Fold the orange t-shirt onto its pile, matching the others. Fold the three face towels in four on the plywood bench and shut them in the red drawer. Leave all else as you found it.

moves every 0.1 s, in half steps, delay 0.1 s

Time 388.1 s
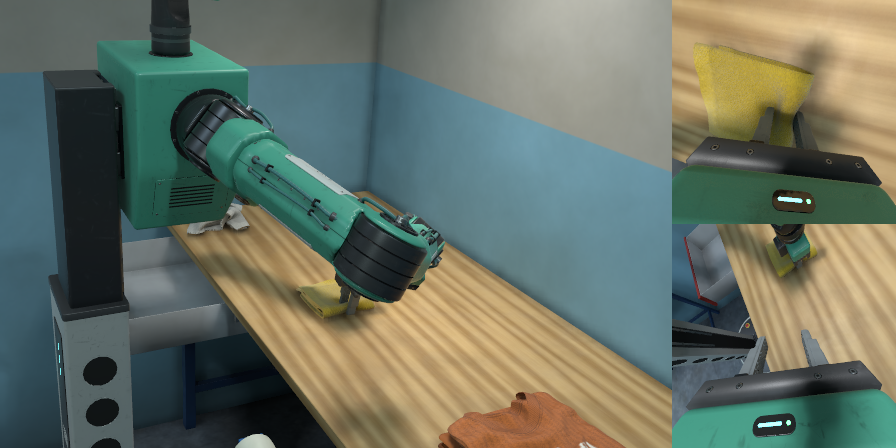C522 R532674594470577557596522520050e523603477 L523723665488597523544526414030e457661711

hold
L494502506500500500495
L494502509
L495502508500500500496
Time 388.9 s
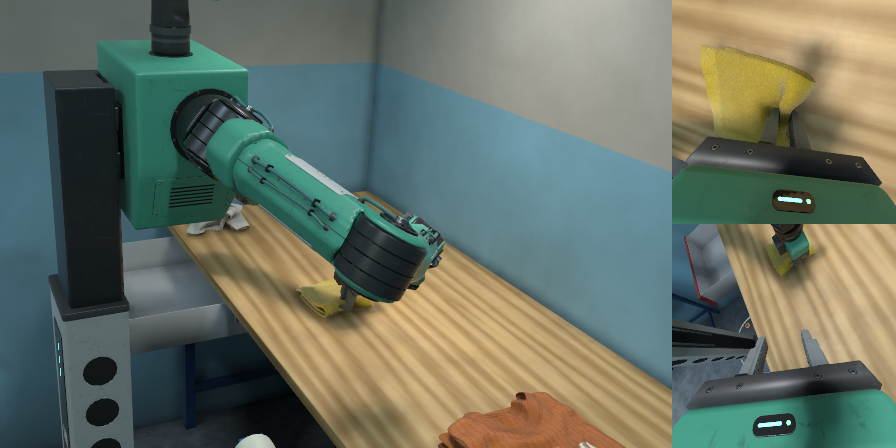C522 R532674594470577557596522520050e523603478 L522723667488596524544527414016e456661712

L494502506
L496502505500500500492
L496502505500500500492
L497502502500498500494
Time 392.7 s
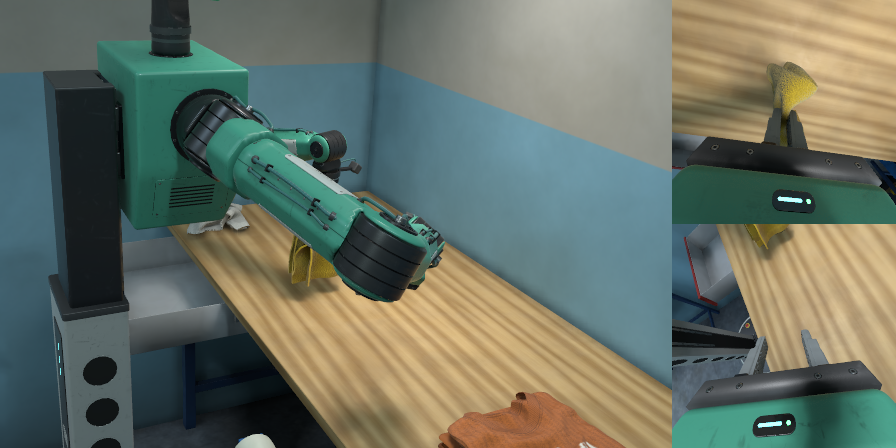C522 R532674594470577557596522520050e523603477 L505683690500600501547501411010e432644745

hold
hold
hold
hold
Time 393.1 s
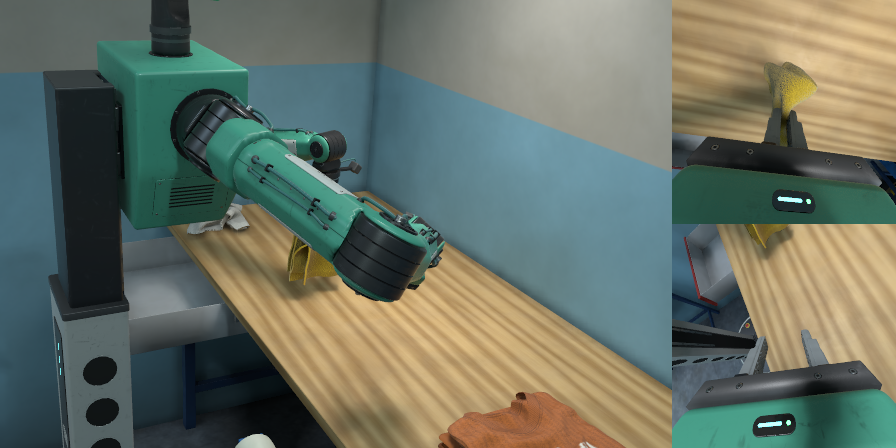C522 R532674594470577557596522520050e523603477 L505683690500600501547501412010e432644745

hold
hold
hold
hold
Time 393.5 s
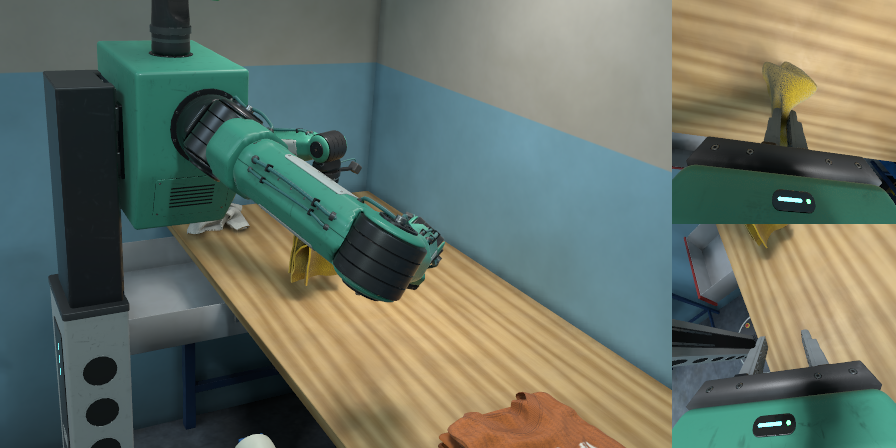C522 R532674594470577557596522520050e523603477 L505683690500600501547501412010e432644745

hold
hold
hold
hold
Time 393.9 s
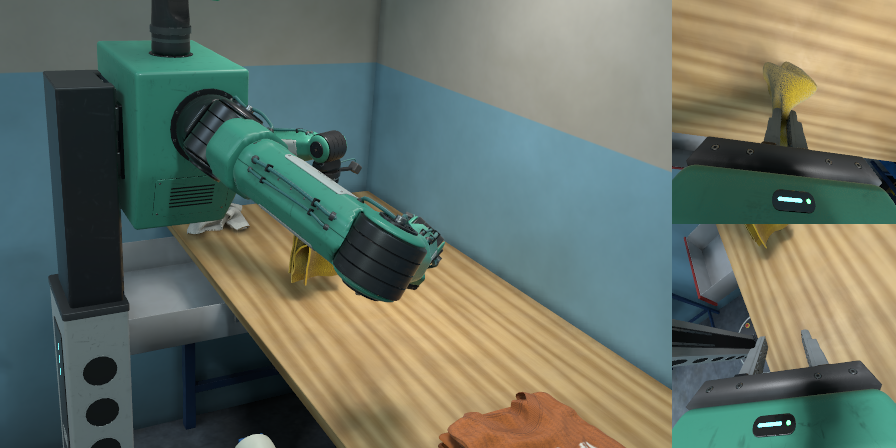C522 R532674594470577557596522520050e523603477 L505683690500600501547501412010e432644745

hold
hold
hold
hold
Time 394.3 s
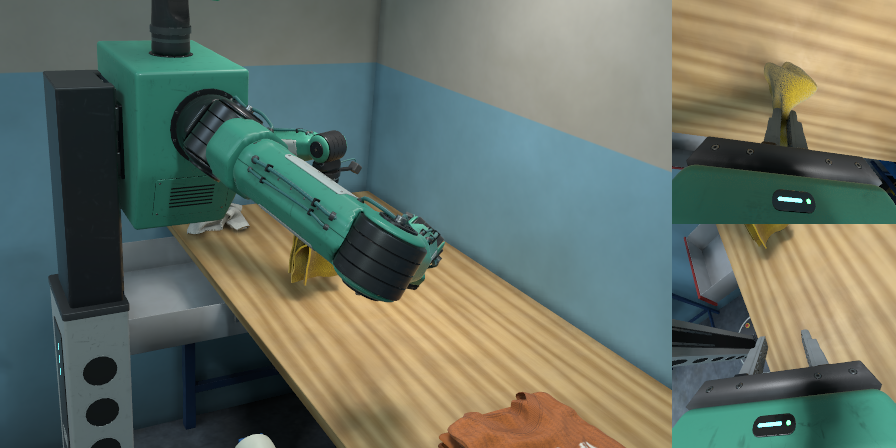C522 R532674594470577557596522520050e523603477 L505683690500600501547501412010e432644745

hold
hold
hold
hold
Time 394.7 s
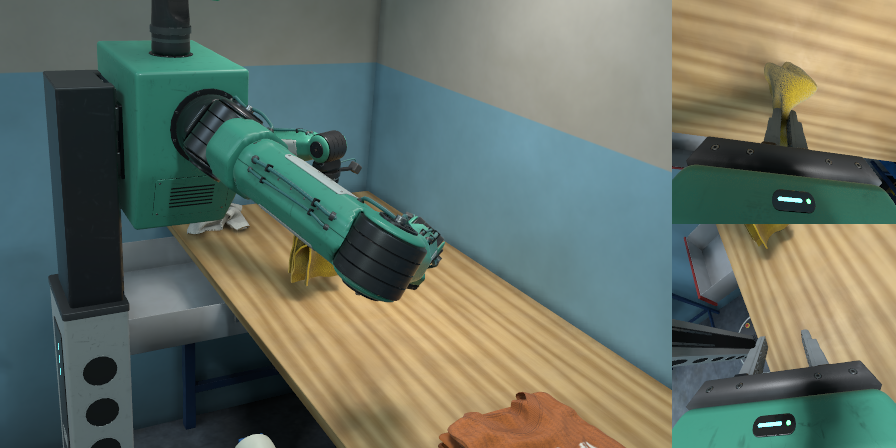C522 R532674594470577557596522520050e523603477 L505683690500600501547501412010e432644745

hold
hold
hold
hold
hold
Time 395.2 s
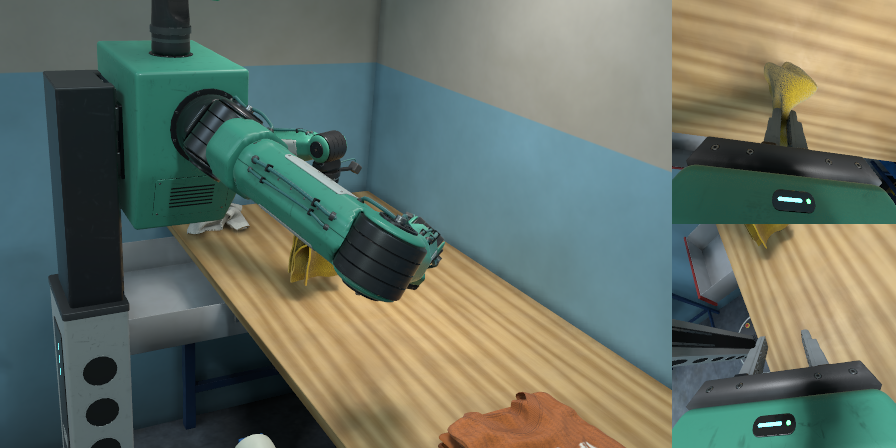C522 R532674594470577557596522520050e523603477 L505683690500600501547501412010e432644745

hold
hold
L490500504
L465500520496500498500
L436500538
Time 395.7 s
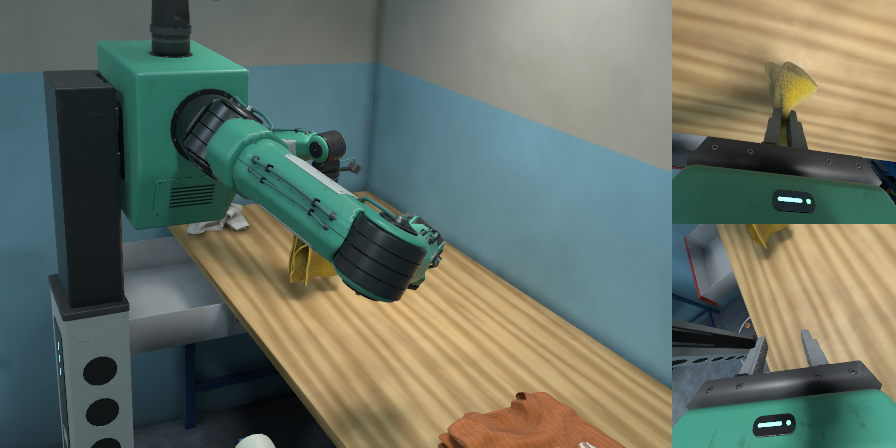C522 R532674594470577557596522520050e523603477 L504684691500600501547501411010e432644746

L420500546493500497500
L418500547493500497500
L423500546494500499500
L423500546494500499500
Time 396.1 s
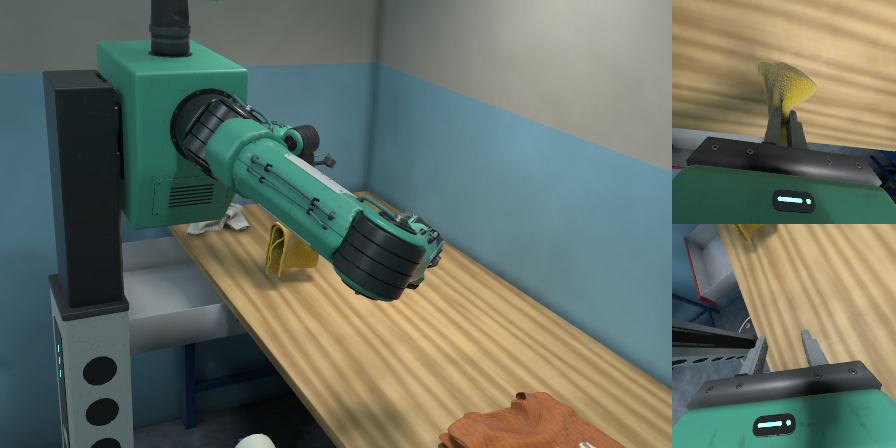C522 R532674594471577557596522520050e523603477 L488684701502600497546496411010e412639753

L422500545494500499500
L422500545496500498500
L422500545496500498500
L420500546493500497500
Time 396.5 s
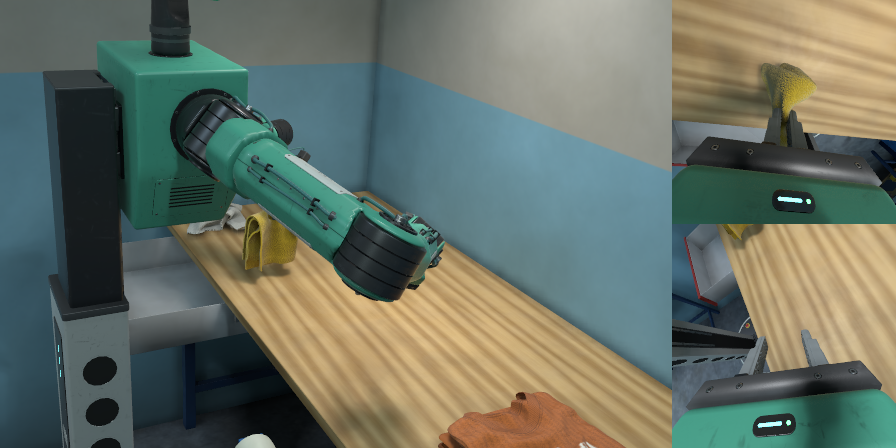C522 R532674594470577557596522520050e523603477 L472684710504600494546493411010e390628758

L423500546493500497500
L423500546494500499500
L422500545494500499500
L422502542493498497500
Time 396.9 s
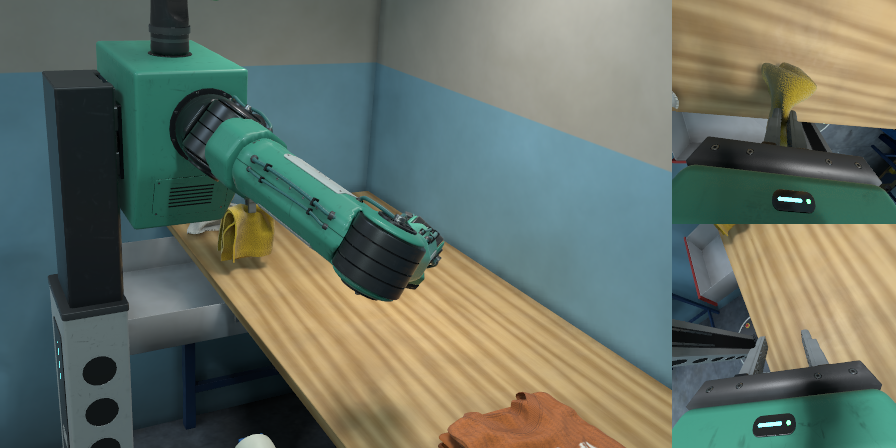C522 R532674594471577557596522520050e523603477 L455684721505599490546488412010e370608759

L423502532
L422502523496500498500
L421502517496500498500
L421502514
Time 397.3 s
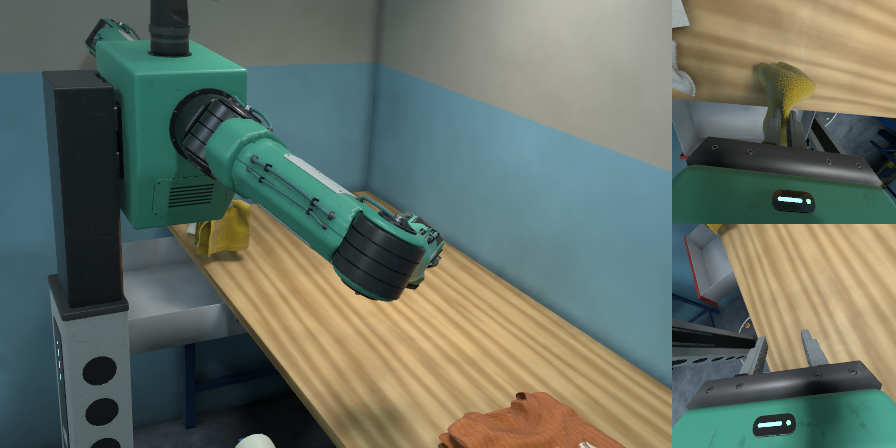C522 R532674594471577557596522520050e523603478 L438685728507599487546485412010e358586755

L422504516496500498500
L422504516e478430473
L422504516496500498500
L422504516
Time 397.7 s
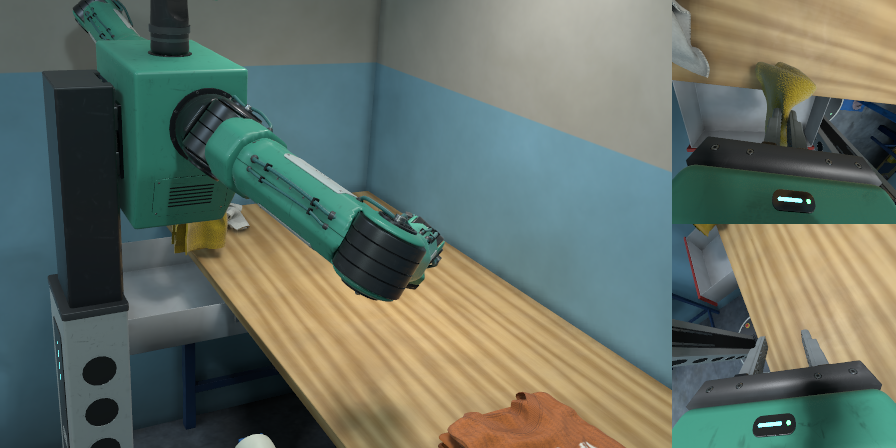C522 R532674594471577557596522520050e523603478 L422686731509598484545482413010e353567750

L421504517496500500500
L423504513496500500500
L434506497496500498500
L444512479
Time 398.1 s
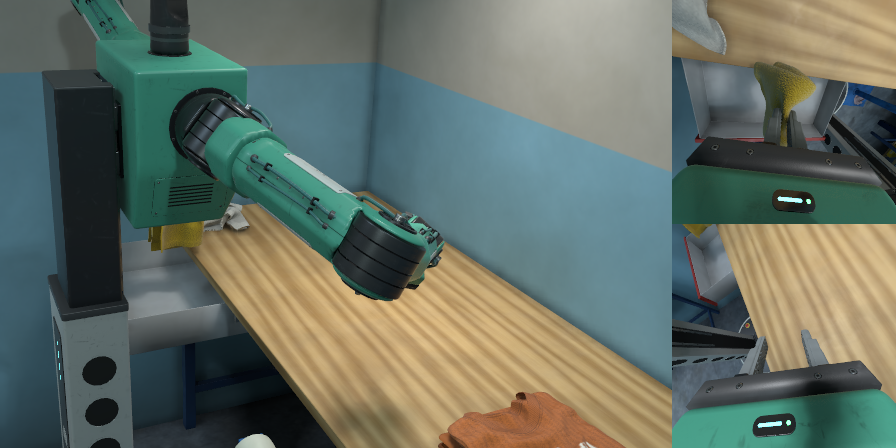C522 R532674594471577557596522520050e523603478 L406687734509598482545480413010e351556745

L449514468497498499500
L451514467497500499500
L449514468496500498500
L454516465496500498500
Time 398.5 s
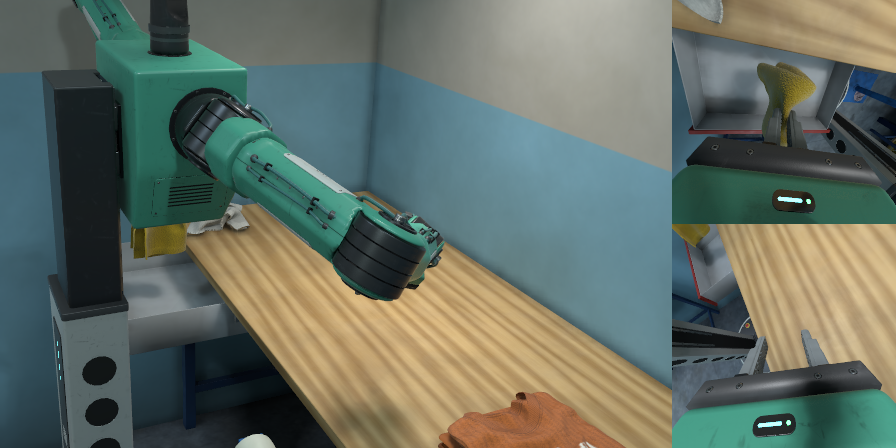C522 R532674594471577557596522520050e523603478 L395691728511597480545478413009e352552743

L478528457497500499500e491530508
L506540449
L521544447
L522544446
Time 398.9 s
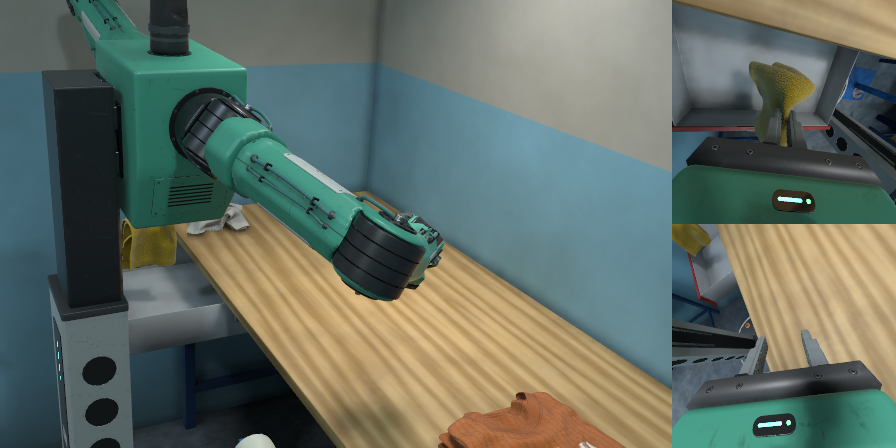C522 R532674594471577557596522520050e523603478 L392698719511597479545476414009e350558745

L522544446
L522544446
L522536448
L521524454
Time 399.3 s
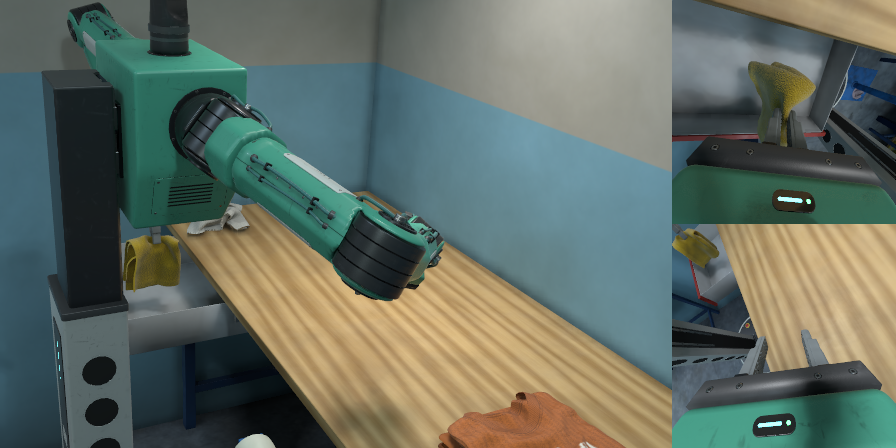C522 R532674594471577557596522520050e523603478 L397707707511597479545476414009e349575749

L522520456
L522520456
L522520456
L519520455
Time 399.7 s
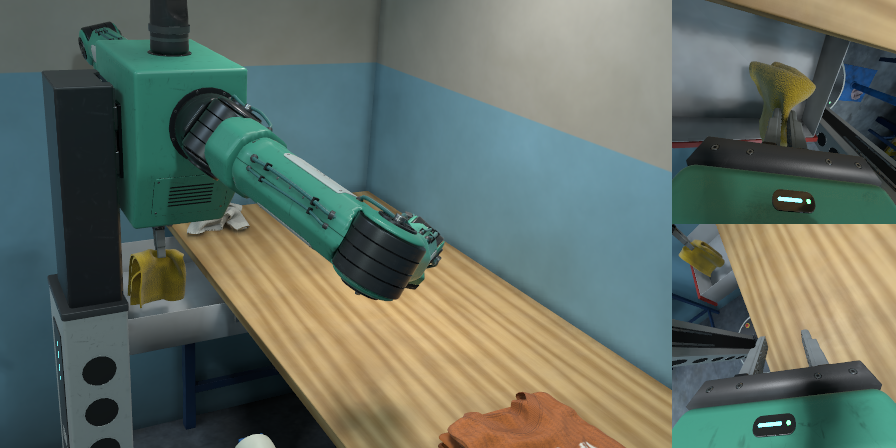C522 R532674594471577557596522520050e523603478 L402712698511597479545476414009e354587753

L521522454
L521522454
L520520457
L519518459
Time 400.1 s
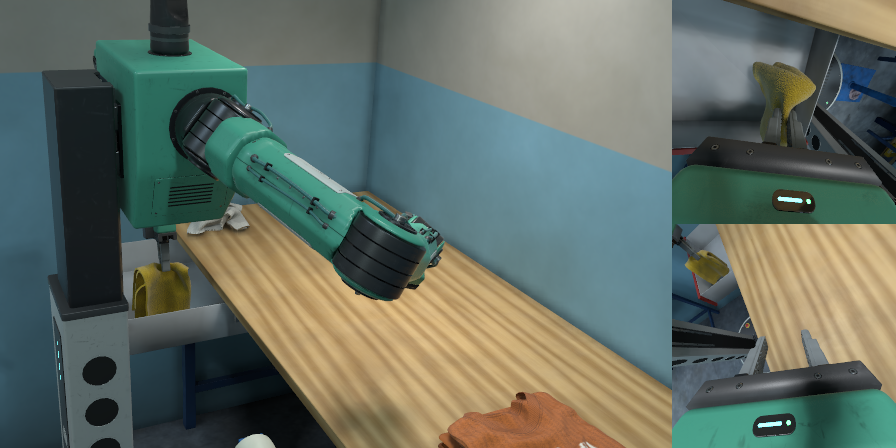C522 R532674594471577557596522520050e523603478 L407717689511597479545476414009e361599756

L512512474
hold
hold
hold
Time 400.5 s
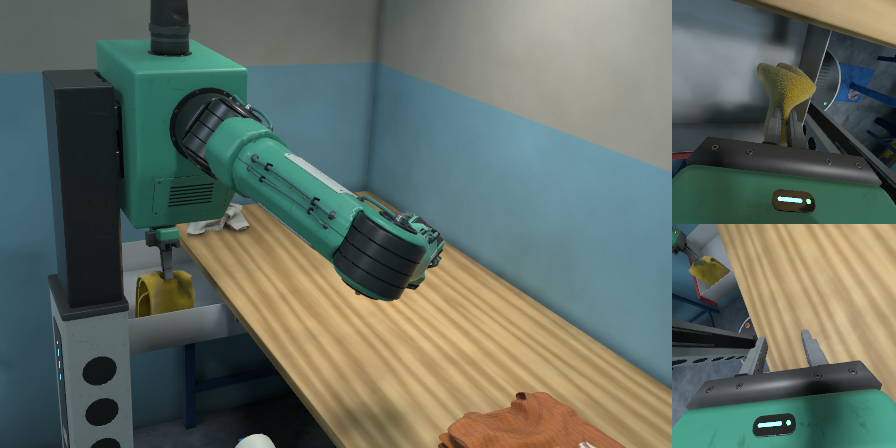C522 R532674594471577557596522520050e523603478 L409719684511597479545476414009e366607757

hold
L499498498
hold
hold
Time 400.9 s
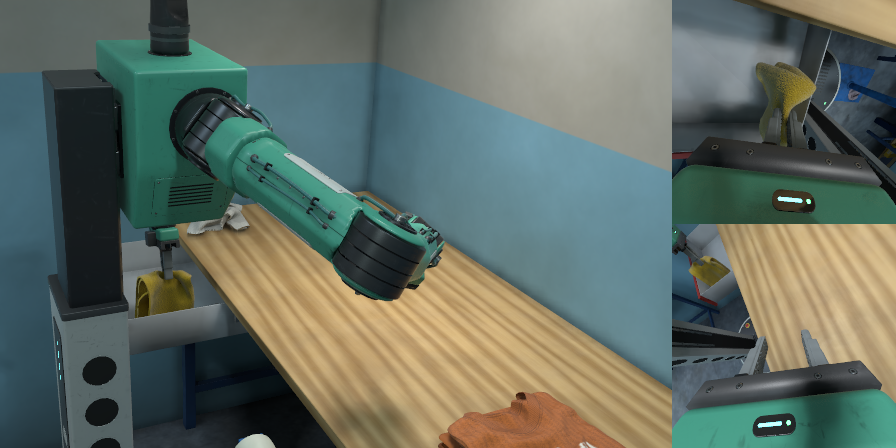C522 R532674594471577557596522520050e523603478 L409719684511597479545476414009e366607757

L498500497
hold
L499498498
hold
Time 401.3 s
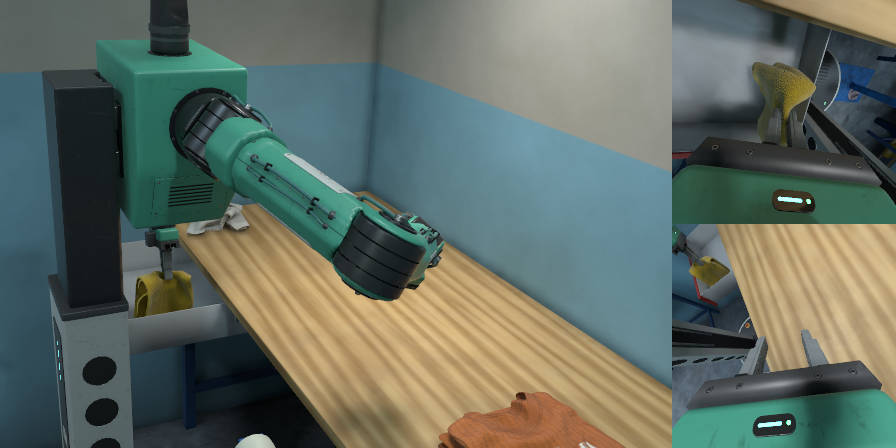C522 R532674594471577557596522520050e523603478 L409719684511597479545476414009e366607757

hold
hold
hold
hold
